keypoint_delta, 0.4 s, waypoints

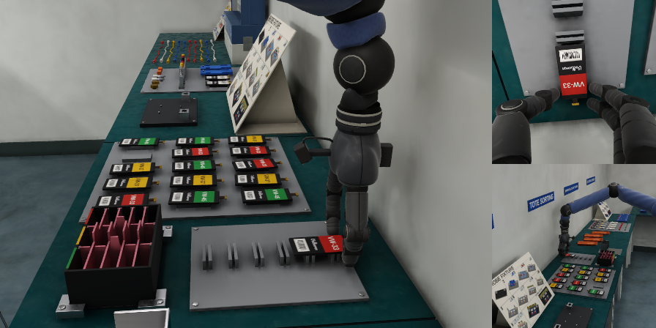R 152 387 628, 0 100 2, 5 -2 100, 51, tips 0 -37 177, 15 36 179, -15 36 178. Camera 416, 0 39 92, 100 0 0

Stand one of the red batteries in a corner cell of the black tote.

R509500499495501506506501496t500500500i500500500
